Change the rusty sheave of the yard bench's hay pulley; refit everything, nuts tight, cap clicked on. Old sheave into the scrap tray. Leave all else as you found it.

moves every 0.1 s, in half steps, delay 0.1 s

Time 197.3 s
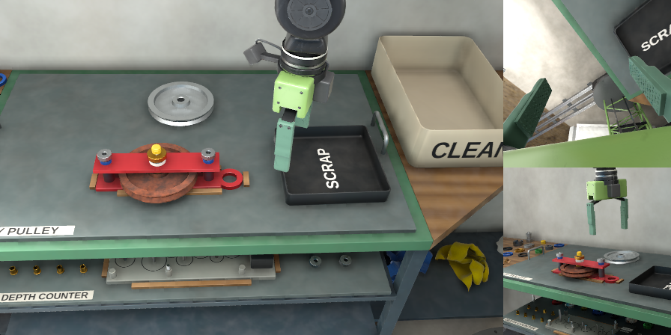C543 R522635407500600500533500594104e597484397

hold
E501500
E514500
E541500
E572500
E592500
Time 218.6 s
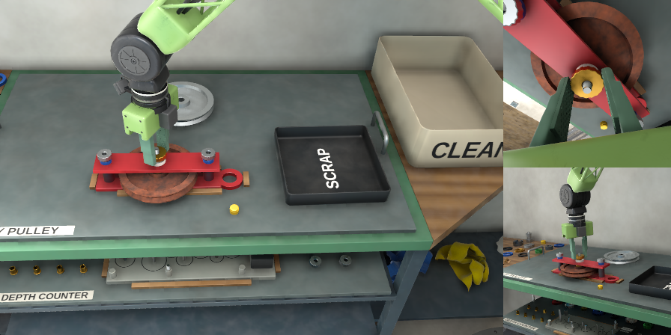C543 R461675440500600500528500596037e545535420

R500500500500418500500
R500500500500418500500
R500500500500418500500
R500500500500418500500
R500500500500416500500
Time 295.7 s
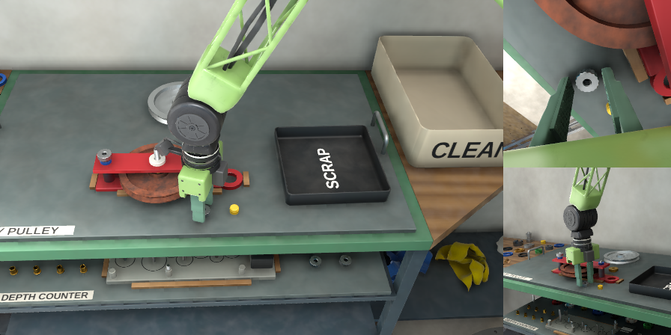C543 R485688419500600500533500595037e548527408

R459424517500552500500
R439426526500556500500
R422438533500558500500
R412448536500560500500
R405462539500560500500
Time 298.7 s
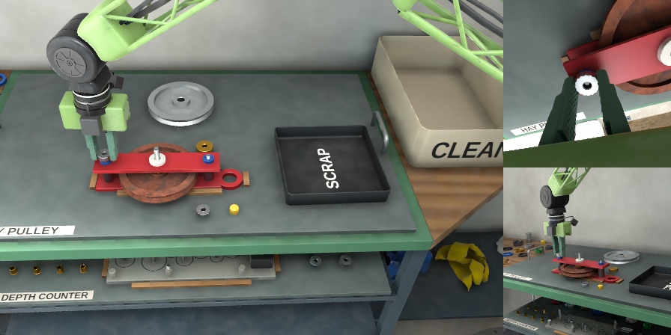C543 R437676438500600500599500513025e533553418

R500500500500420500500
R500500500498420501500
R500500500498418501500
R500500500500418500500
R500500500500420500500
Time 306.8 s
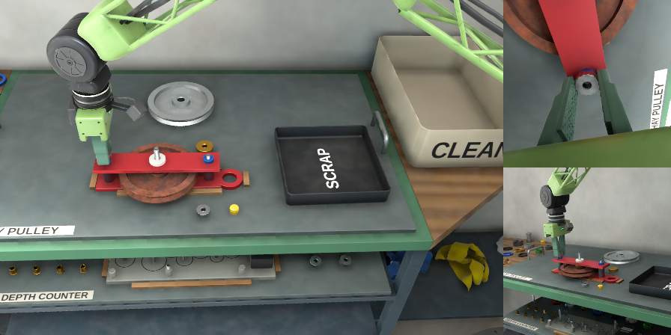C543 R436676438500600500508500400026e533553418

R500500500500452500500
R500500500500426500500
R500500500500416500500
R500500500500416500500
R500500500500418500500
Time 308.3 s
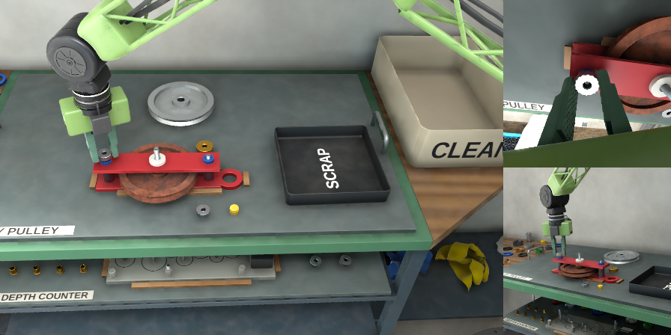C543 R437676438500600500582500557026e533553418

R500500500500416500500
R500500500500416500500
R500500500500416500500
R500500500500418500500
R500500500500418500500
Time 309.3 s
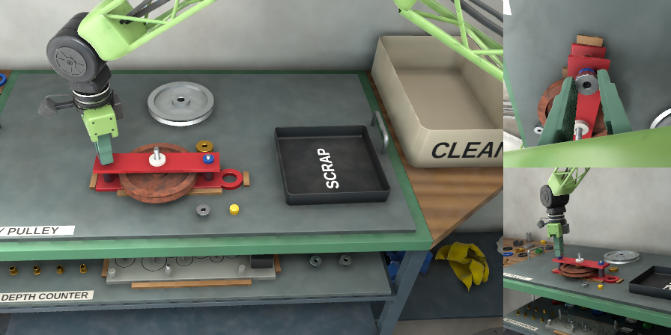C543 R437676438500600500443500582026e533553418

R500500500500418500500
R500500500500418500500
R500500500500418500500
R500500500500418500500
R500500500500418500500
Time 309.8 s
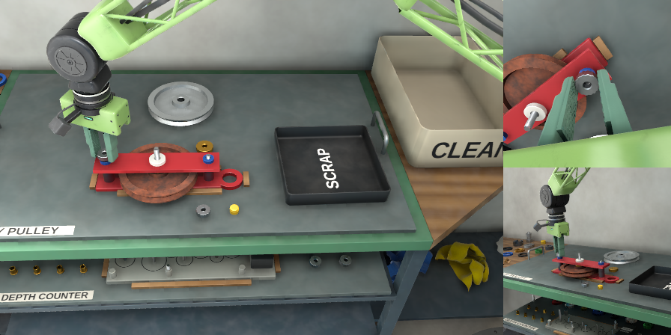C543 R437676438500600500402500519026e533552418

R500500500500418500500
R500500500500416500500
R500500500500416500500
R500500500500416500500
R500500500500418500500
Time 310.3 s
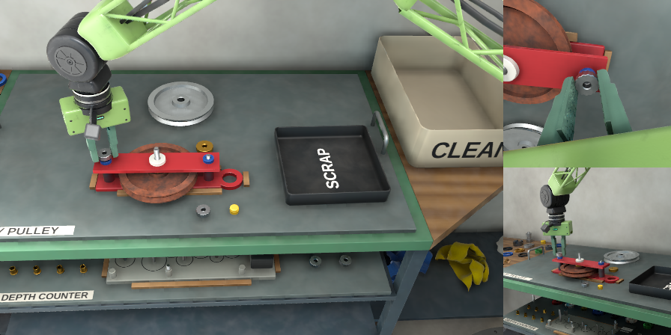C543 R436676438500600500417500444026e533553418

R500500500500420500500
R500500500500444500500
hold
R500500500500496500500
hold
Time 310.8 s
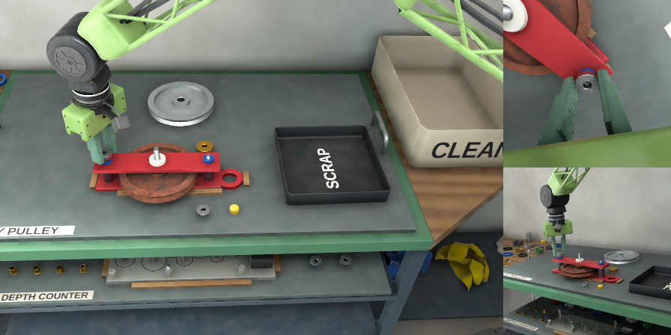C543 R436676438500600500452500412026e533553418

R500500500500500500510
hold
hold
hold
R500500500500502500500
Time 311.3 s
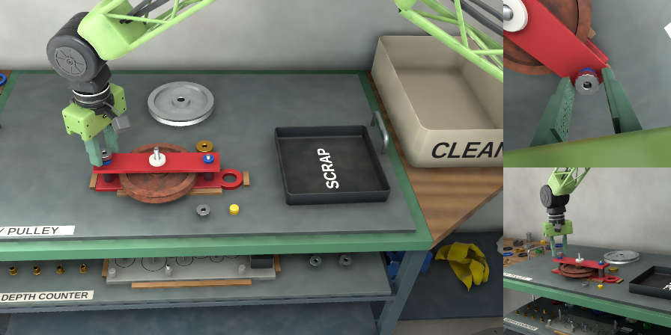C543 R436676438500600500452500412037e533553418

R500500500500528500500
R500500500500562500500
R500500500500578500500
R500500500500582500500
R500500500500584500500
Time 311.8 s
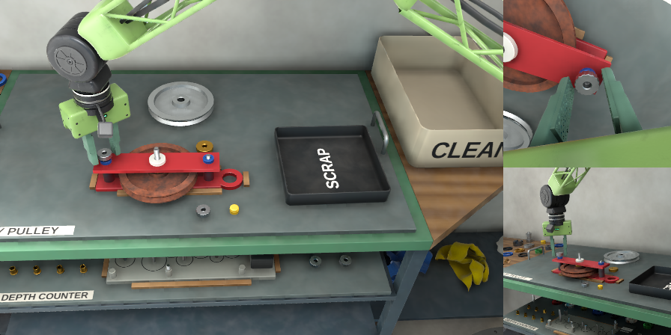C543 R436676438500600500414500449037e533552418

R500500500500584500500
R500500500500584500500
R500500500500582500500
R500500500500582500500
R500500500500582500500
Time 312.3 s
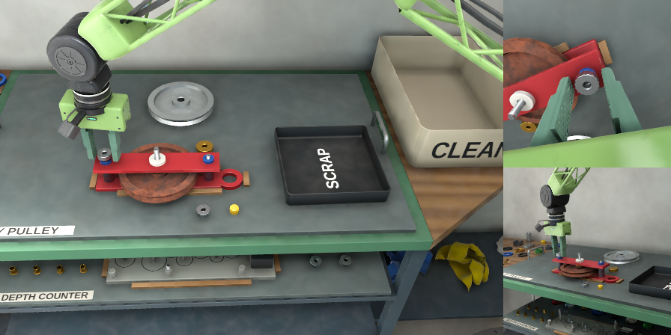C543 R437676438500600500403500524037e533552418

R500500500500580500500
R500500500500582500500
R500500500500584500500
R500500500500582500500
R500500500500582500500
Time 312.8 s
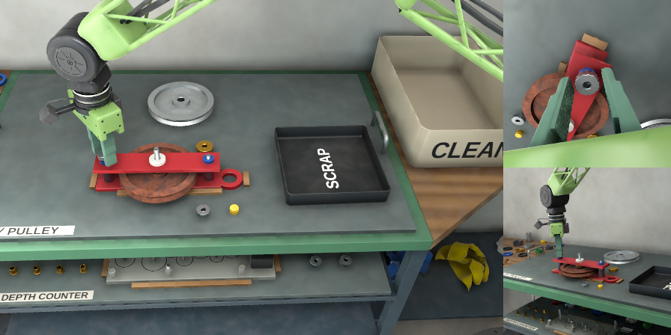C543 R437676438500600500447500585037e533552418

R500500500498584501500
R500500500498584501500
R500500500500582500500
R500500500499582498500
R500500500499584498500
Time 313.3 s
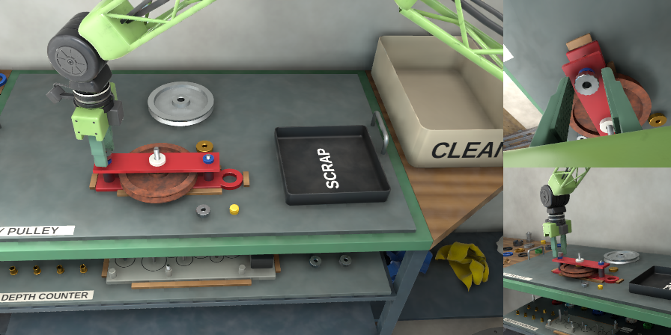C543 R436676438500600500522500598037e533552418

R501500502500584500500
R502500499500584500500
R500500500500584500500
R500502500500582500500
R500500500500582500500
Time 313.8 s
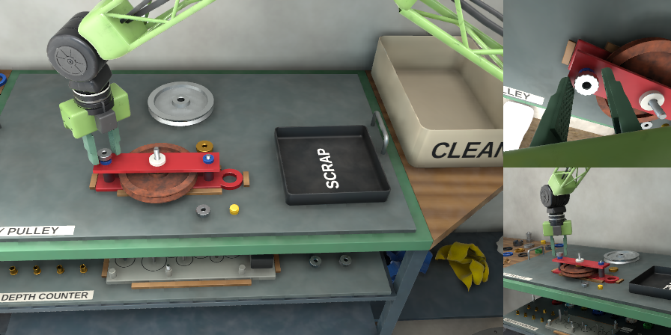C543 R437676438500600500585500553037e533552418

R500498500500584500500
R500500500500582500500
R500502500500580500500
R500500500500580500500
R500500500500582500500
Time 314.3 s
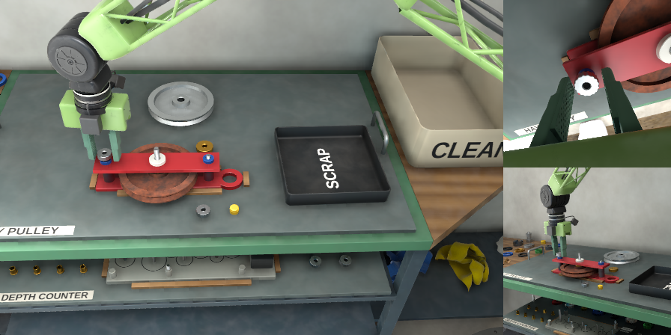C543 R437676438500600500598500480037e533552418

R500500500500584500500
R500500500500584500500
R500500500500582500500
R500500500500582500500
R500500500500584500500
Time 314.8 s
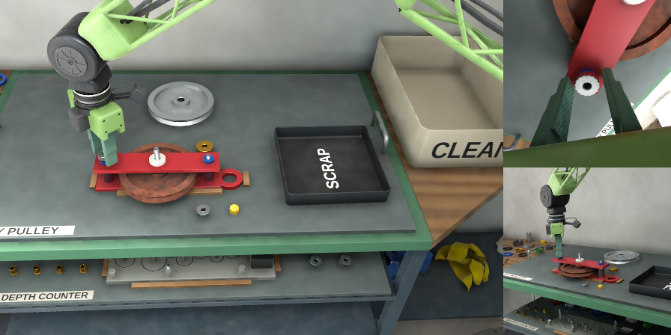C543 R437676438500600500555500417037e533552418

R500500500500584500500
R500500500500572500500
R500500500500542500500
hold
hold
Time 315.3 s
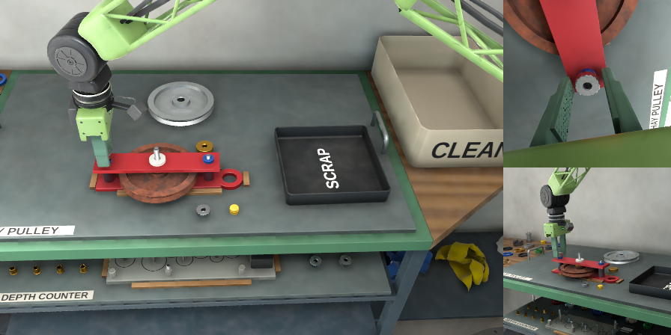C543 R437676438500600500508500400037e533552418

R500500500500500500464
hold
hold
hold
hold
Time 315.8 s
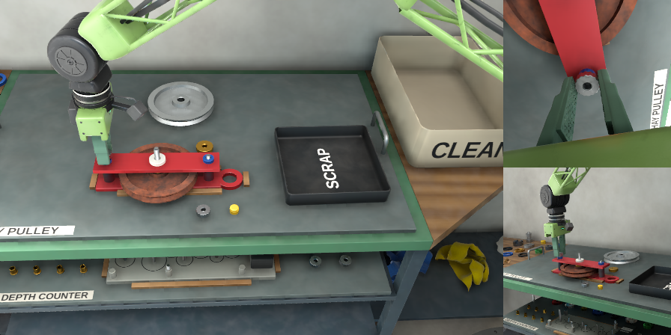C543 R437676438500600500508500400027e533552418

hold
R500500500500488500500
R500500500500458500500
R500500500500430500500
R500500500500418500500
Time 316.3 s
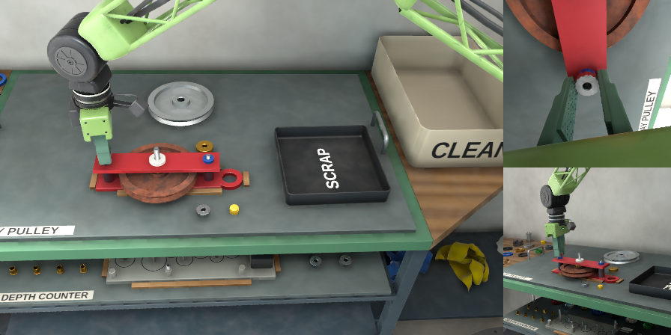C543 R437676438500600500536500407027e533552418

R500500500500416500500
R500500500500416500500
R500500500500418500500
R500500500500418500500
R499500498500416500500
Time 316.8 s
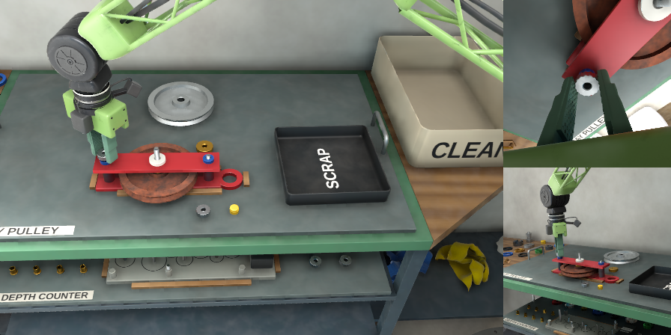C543 R437676438500600500591500459027e533553418

R499500498500418500500
R500500500500420500500
R500500500500418500500
R502500499500416500500
R502500499500418500500
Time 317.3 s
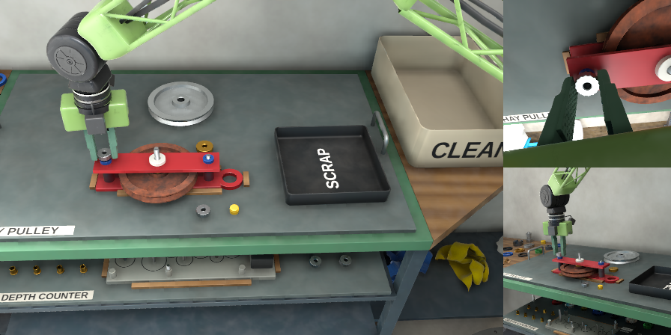C543 R436676439500600500594500534027e533553418

R502500499500418500500
R502500499500416500500
R502500499500416500500
R502500499500416500500
R502500499500416500500
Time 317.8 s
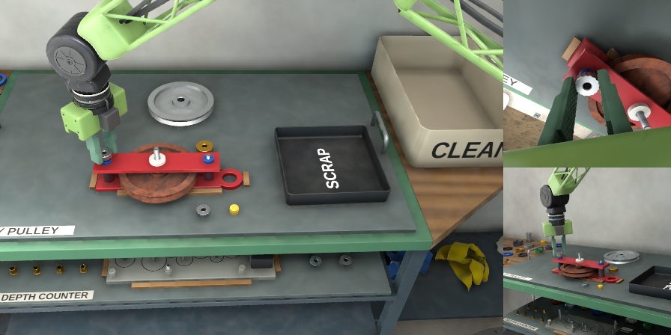C543 R436676438500600500543500590027e533553418

R502500499500416500500
R502500499500418500500
R502500499500418500500
R502500499500416500500
R502500499500416500500
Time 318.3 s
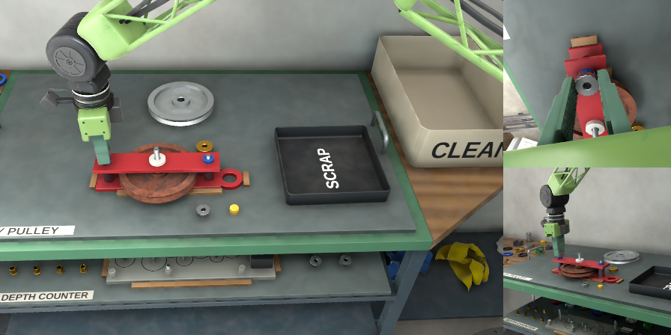C543 R436676438500600500467500594027e533553418

R503500501500416500500
R503500501500416500500
R503500501500418500500
R502500499500418500500
R500500500500418500500
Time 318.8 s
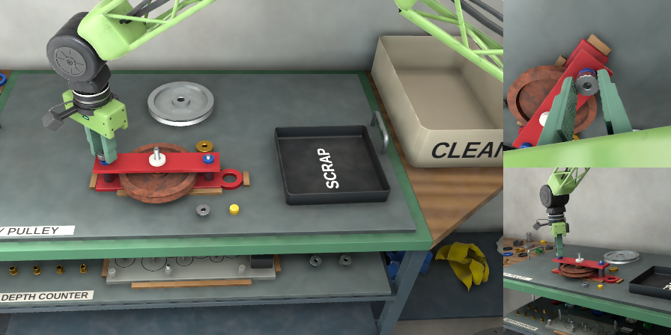C543 R436675438500600500410500544027e533552418

R501500502500420500500
R501500502500418500500
R501500502500416500500
R500500500500416500500
R500500500500418500500
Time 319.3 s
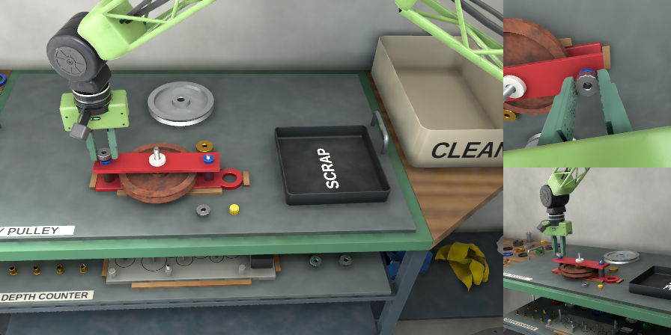C543 R437675438500600500405500468027e533552418

R500500500500418500500
R501500502500416500500
R500500500500416500500
R500500500500438500500
R500500500500472500500
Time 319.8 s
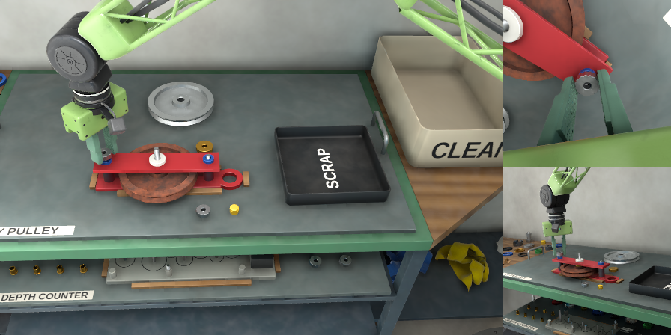C543 R437675438500600500450500414027e533552418

hold
hold
R500500500500500500510
R500500500500500500509
hold
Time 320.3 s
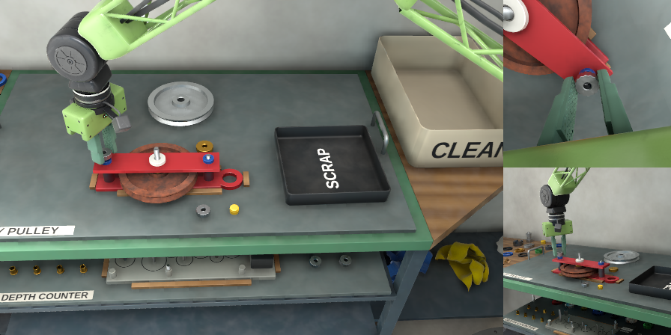C543 R437675438500600500452500412034e534552418

hold
R500500500500508500500
R500500500500538500500
R500500500500568500500
R500500500500582500500
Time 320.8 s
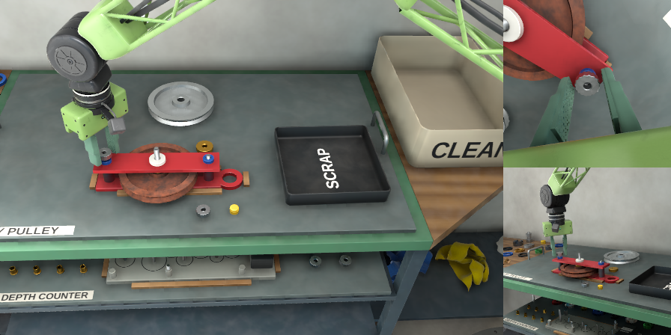C543 R437675438500600500431500428036e534552418

R500500500500584500500
R500500500500584500500
R500500500500582500500
R500500500500582500500
R500500500500584500500
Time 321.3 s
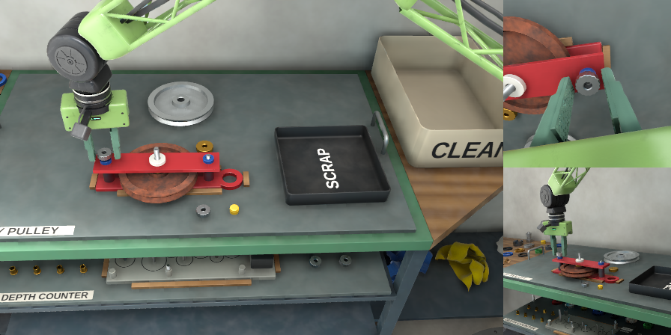C543 R437675438500600500400500498036e534552418

R500500500500582500500
R500500500500580500500
R500500500500580500500
R500500500500582500500
R500500500500584500500
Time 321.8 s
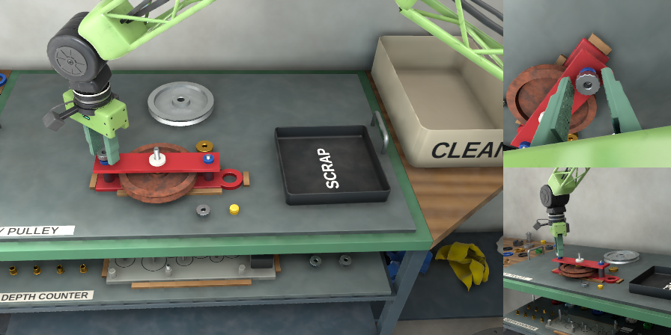C543 R437675438500600500427500568036e534552418

R500500500500584500500
R500500500500584500500
R500500500498584501500
R500500500498582501500
R498500501500582500500
